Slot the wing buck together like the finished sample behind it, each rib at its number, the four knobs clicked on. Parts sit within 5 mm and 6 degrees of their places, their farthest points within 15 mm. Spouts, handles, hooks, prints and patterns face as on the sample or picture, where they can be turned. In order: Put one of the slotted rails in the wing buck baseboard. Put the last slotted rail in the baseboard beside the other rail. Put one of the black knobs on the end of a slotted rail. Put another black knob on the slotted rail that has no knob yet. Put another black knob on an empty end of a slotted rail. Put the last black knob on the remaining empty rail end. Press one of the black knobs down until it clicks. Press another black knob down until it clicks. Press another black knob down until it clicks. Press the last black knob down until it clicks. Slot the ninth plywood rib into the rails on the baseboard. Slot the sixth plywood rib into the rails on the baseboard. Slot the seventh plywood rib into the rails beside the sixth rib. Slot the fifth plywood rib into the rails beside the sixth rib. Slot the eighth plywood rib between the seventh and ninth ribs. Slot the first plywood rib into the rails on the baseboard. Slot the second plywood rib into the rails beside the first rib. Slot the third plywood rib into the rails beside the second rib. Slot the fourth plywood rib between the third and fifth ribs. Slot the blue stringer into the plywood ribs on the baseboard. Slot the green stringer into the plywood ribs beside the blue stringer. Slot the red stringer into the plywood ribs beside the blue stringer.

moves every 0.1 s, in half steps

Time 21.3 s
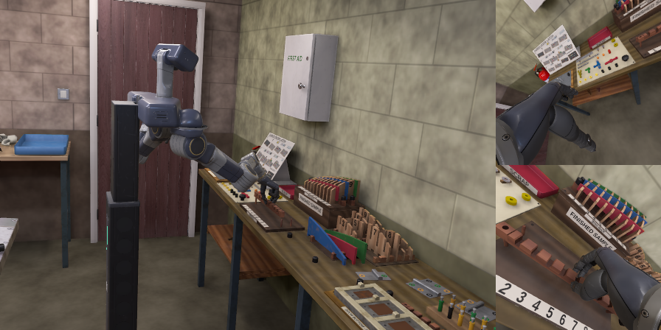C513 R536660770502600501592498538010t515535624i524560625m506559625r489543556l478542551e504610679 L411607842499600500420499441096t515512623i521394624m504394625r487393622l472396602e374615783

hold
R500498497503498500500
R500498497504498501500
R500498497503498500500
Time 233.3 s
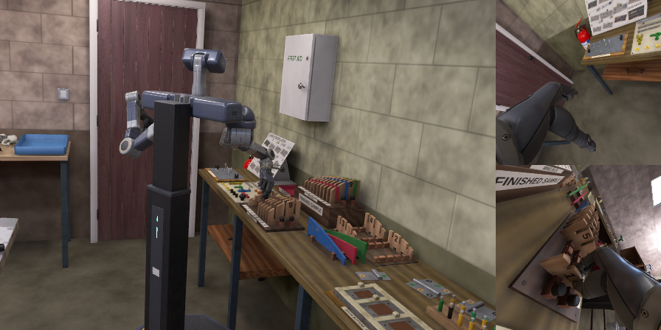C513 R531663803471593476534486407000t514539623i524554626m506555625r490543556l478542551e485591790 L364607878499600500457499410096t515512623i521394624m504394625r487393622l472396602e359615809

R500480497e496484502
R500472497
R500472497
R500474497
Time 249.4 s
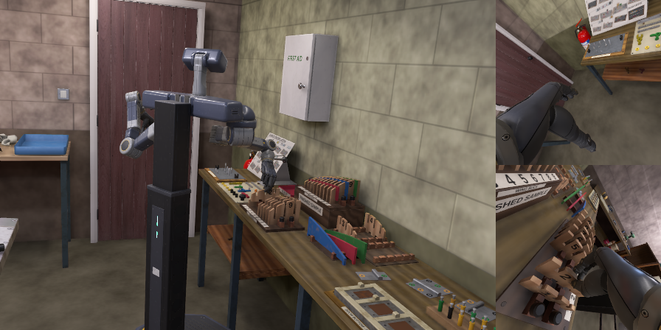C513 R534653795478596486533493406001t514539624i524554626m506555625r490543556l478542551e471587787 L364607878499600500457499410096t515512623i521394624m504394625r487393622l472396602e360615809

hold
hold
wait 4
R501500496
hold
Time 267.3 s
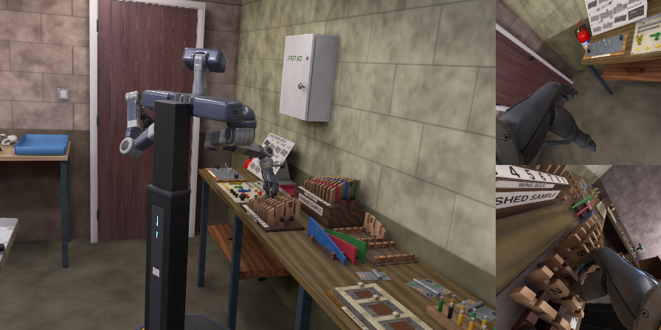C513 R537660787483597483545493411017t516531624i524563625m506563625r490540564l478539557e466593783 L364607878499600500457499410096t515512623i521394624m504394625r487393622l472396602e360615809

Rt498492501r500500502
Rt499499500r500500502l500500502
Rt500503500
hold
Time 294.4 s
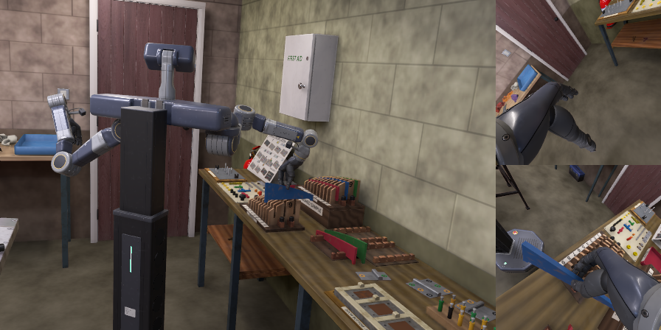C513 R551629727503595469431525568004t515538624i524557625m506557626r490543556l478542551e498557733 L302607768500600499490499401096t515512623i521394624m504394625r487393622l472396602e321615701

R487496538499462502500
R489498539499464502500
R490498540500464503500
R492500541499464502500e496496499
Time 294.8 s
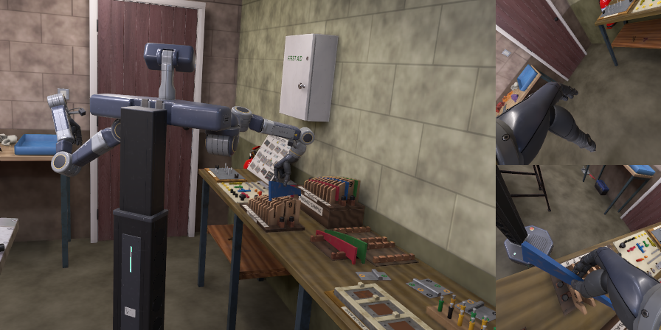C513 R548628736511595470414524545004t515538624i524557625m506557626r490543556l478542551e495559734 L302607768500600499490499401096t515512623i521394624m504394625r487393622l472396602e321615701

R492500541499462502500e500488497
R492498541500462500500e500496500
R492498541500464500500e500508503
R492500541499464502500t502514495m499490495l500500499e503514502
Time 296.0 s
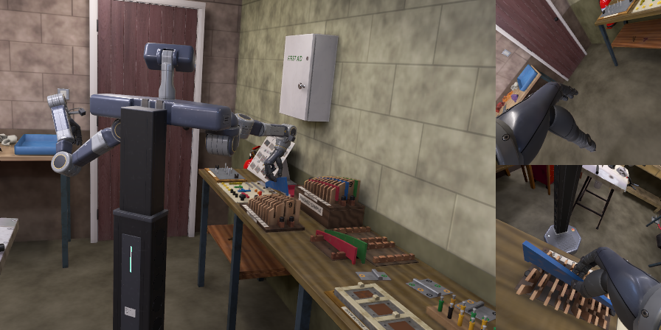C513 R543631765530594484409524466004t515538624i524557625m506557626r490543556l478542551e498568735 L302607768500600499490499401096t515512623i521394624m504394625r487393622l472396602e321615701

R498544509500490500500
R500532500
R502516497
R501504496
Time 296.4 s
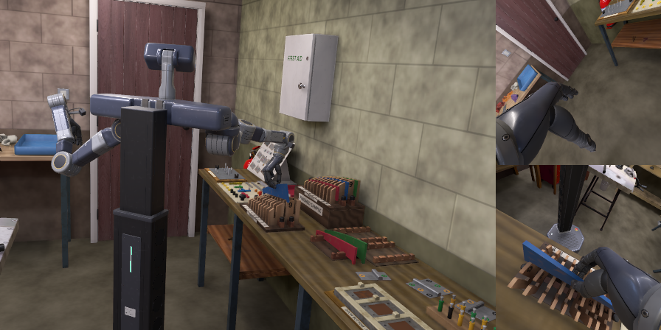C513 R543639767531594485411523462004t515538624i524557625m506557626r490543556l478542551e500573734 L302607768500600499490499401096t515512623i521394624m504394625r487393622l472396602e321615701

hold
hold
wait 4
R501498496
hold
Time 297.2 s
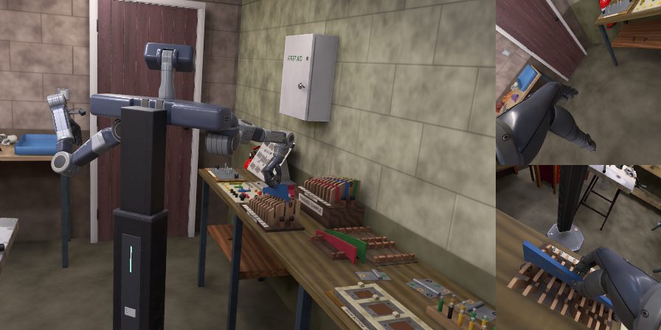C513 R543639767531594485411523462004t515538624i524557625m506557626r490543556l478542551e500573734 L302607767500600499490499401096t515512623i521394624m504394625r487393622l472396602e321615701

R501498496
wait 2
R501498496499500502500
R502498497499500504500
R502500497498500506500
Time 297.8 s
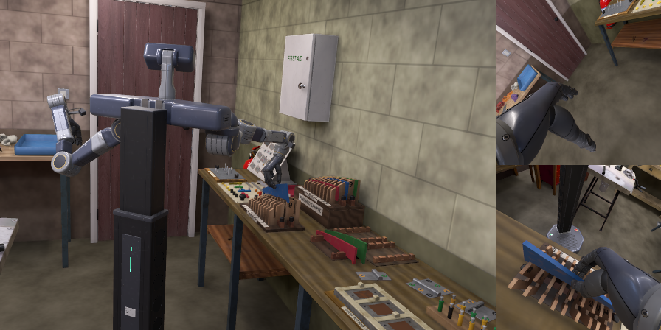C513 R543638767530594484410522462004t515538624i524557625m506557626r490543556l478542551e501573734 L302607768500600499490499401096t515512623i521394624m504394625r487393622l472396602e321615701

R502500497498500506500
R501500498498502506500
R501500498498502506500
R502500497498500506500
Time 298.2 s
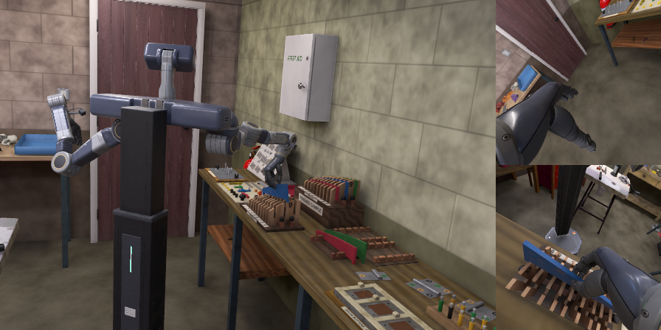C513 R543639767525595482409517462004t515538624i524557625m506557626r490543556l478542551e507575732 L302607768500600499490499401096t515512623i521394624m504394625r487393622l472396602e321615701

R501502496498500506500
R498504493498500506500t501514495e531502488
R498502493499500504500e530490487 Le499498502
R502496497e530488487
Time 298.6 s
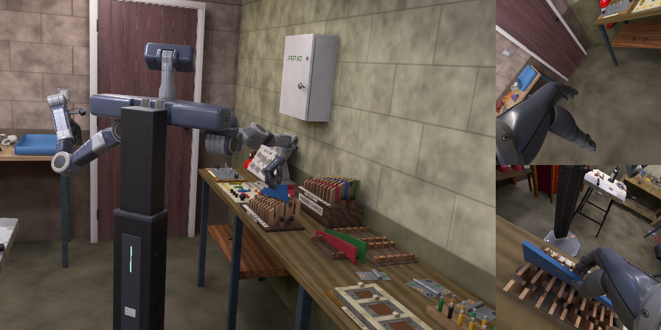C513 R543640767521596481409513462004t515538624i524557625m506557626r490543556l478542551e514575729 L302607768500600499490499401096t515512623i521394624m504394625r487393622l472396602e321615701

R504496498502502501500e522496487
R501498496
R499500494
R499502494500500503500
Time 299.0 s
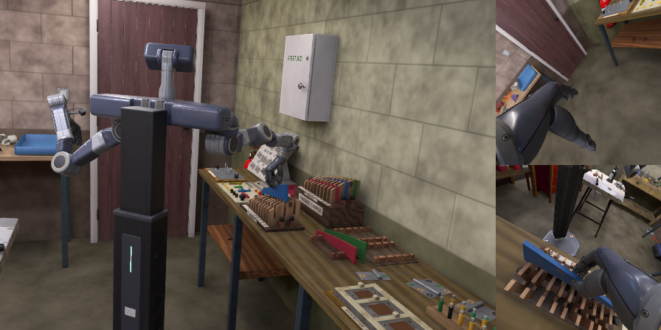C513 R543639767521596481408512463004t515538624i524557625m506557626r490543556l478542551e517574728 L302607767500600499490499401096t515512623i521394624m504394625r487393622l472396602e321615701

R496502495
hold
hold
hold
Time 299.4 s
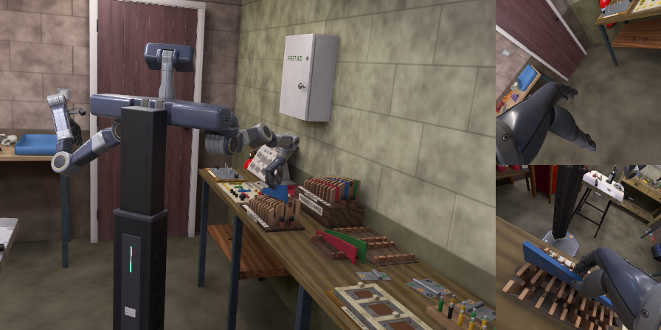C513 R543640767520596481408511463004t515538624i524557625m506557626r490543556l478542551e517575728 L302607767500600499490499401096t515512623i521394624m504394625r487393622l472396602e321615701

hold
hold
R499500494
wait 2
R500502493502500501500
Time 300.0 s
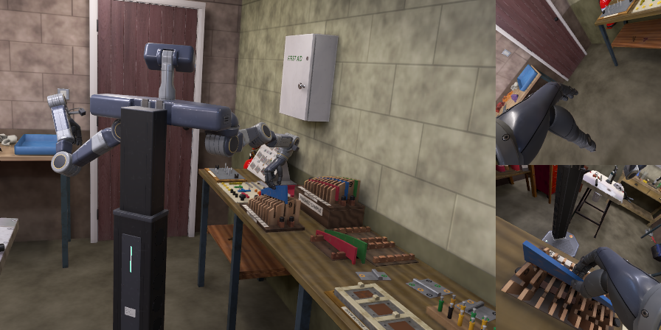C513 R543640767520596481408511463004t515538624i524557625m506557626r490543556l478542551e516574728 L302607768500600499490499401096t515512623i521394624m504394625r487393622l472396602e321615701

R502508494505502504500
R502510494505502504500
R503512492505500504500
R502516491508500503500e488496506 Le500500503
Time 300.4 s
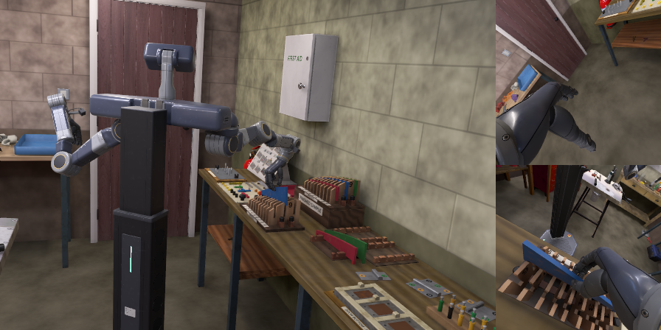C513 R543642766517597484407510464004t515538624i524557625m506557626r490543556l478542551e516573728 L302607767500600499490499401096t515512623i521394624m504394625r487393622l472396602e321615701

R502518491508500503500
R502516491508500503500
R503518490509500504500
R504518491509500504500
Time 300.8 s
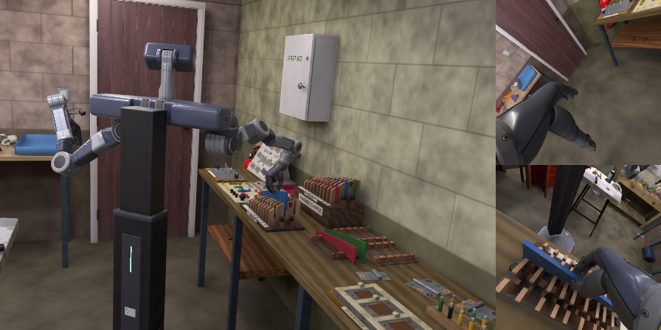C513 R543646765515598490407510464004t515538624i524557625m506557626r490543556l478542551e513570729 L302607768500600499490499401096t515512623i521394624m504394625r487393622l472396602e321615701

R504518491508500506500e497508500
R504516491508500506500
R503514492508500503500
R502508494
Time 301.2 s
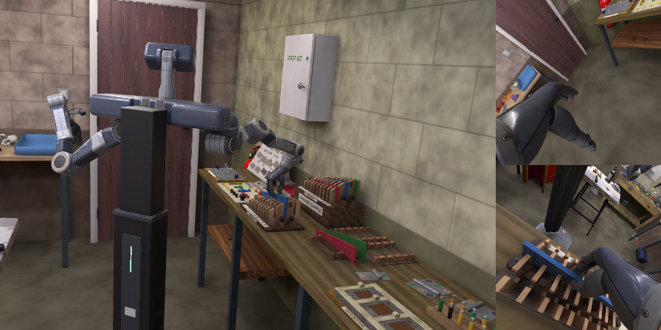C513 R544650764511599496407509465004t515538624i524557625m506557626r490543556l478542551e513570730 L302607767500600499490499401096t515512623i521394624m504394625r487393622l472396602e321615701

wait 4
Rt500507498i499496499m500495498
Rt500499500i500499500m500499500
Rt500498500i500501500m500501500
Rt500497500i500503500m500503500
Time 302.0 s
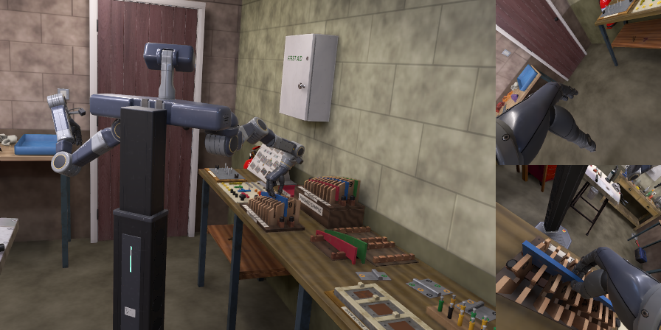C513 R544650764511599496407509465007t515536624i524558626m506558626r490543556l478542551e513570730 L302607767500600499490499401096t515512623i521394624m504394625r487393622l472396602e321615701

Rt500497500i500504500m500504500
Rt500496500i500504500m500504500
Rt500495501
Rt500494501
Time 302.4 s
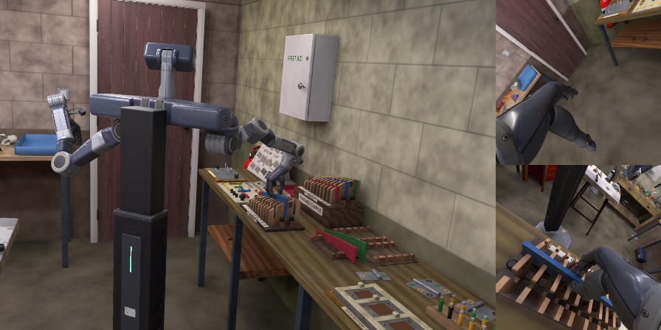C513 R544650764511599496407509465013t515534624i524562626m506562626r490543556l478542551e513570730 L302607767500600499490499401096t515512623i521394624m504394625r487393622l472396602e321615701

hold
Rt500495501
R501494498
R501480498t500496501e492498504
R502474501498500499500t500499500r500499502l500499501e489502504
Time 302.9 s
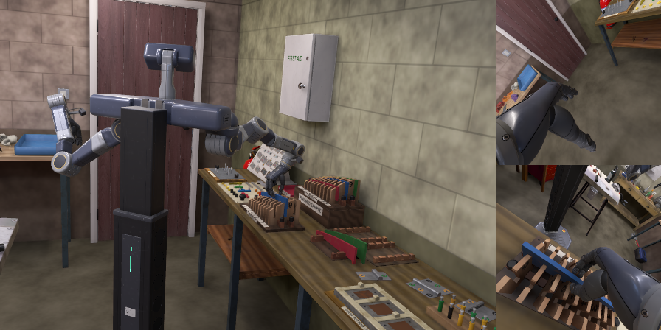C513 R544648764511599496407509465018t515529625i524563626m506562626r490543556l478542551e512569730 L302607768500600499490499401096t515512623i521394624m504394625r487393622l472396602e321615701

R502478507498500493500t500501500r500498504l500499503e490502503
R504488511497500488500r500497505l501498506e492508504
R504492511495500486500m500500499r500499506e492514504
R504494511497500488500l500500502
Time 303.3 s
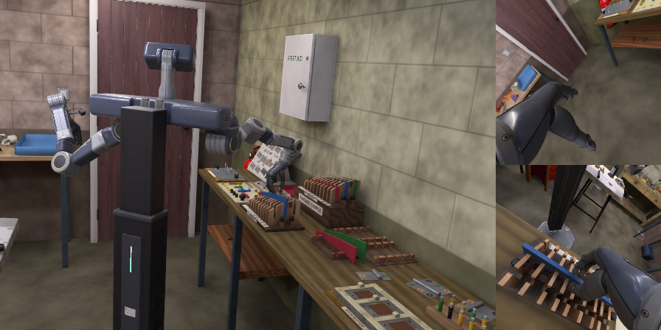C513 R545645767519598493408515465017t515530625i524563626m506562626r490540561l479539556e509571731 L302607767500600499490499401096t515512623i521394624m504394625r487393622l472396602e321615701

R504496511497500488500r500500504l500500502
R505502506497500490500r500500502l501499502
R503510502r500500502l501499503
R502516497
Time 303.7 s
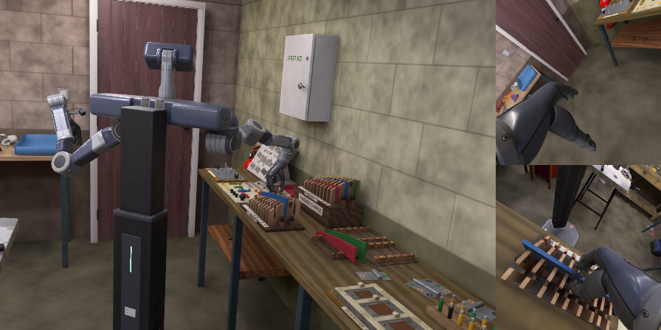C513 R546645769525596491409521464017t515530625i524563626m506562625r490541565l479539558e509573731 L302607768500600499490499401096t515512623i521394624m504394625r487393622l472396602e321615701

R501518496
R501518496
R501520498
R501520498i500501500
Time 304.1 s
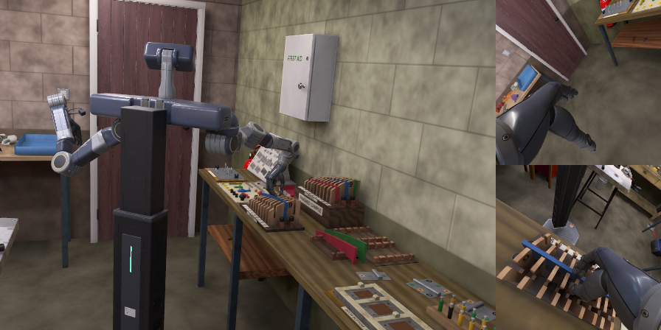C513 R546649769525596492409520464017t515530625i523562625m506562625r490541566l479539559e511576731 L302607767500600499490499401096t515512623i521394624m504394625r487393622l472396602e321615701

R502518497
R504512495
R504512495501500498500
Ri501504502
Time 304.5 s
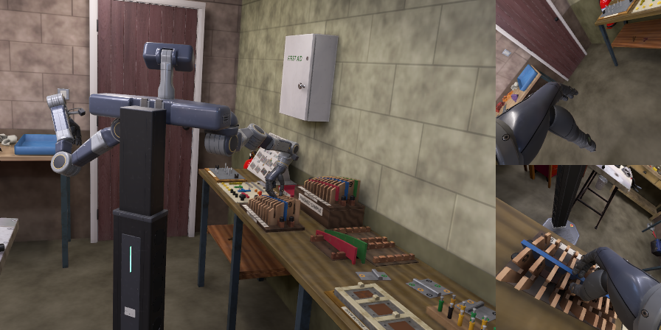C513 R546650769525596492409521465015t515530625i523560624m506561625r490541566l479539559e511577730 L302607767500600499490499401096t515512623i521394624m504394625r487393622l472396602e321615701

Ri501505502m501502501
hold
Ri501506502m501502501
Ri501507502
Rm500503501
Ri501508502
R505500496i501508502
